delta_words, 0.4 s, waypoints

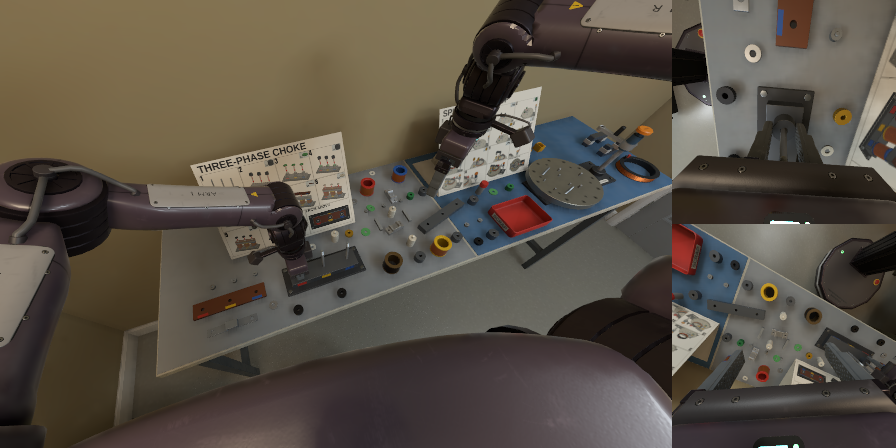R 242 397 408, -1 100 0, -61 0 -79, 110. L -107 652 294, 0 100 0, -34 0 94, 31. Base. Camera 711, 0 82 57, 100 0 0

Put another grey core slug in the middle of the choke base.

R right 0 L right 0 open 11
